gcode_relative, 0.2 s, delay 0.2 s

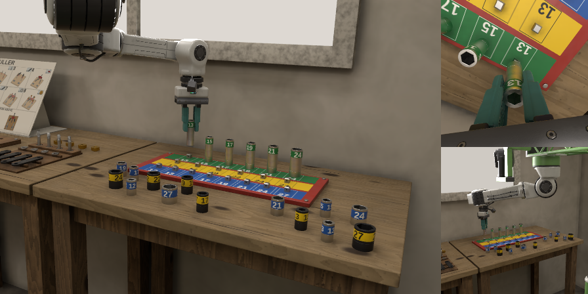R 893 99 99, -1 0 -100, -64 77 0, 23. Base. Camera -248 -522 356, 88 40 -24, 42 -91 4

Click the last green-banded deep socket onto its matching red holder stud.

G91 G1 X0.3 Y0.3 Z-1.2 A0.0 B0.0 C0.0 S0.0
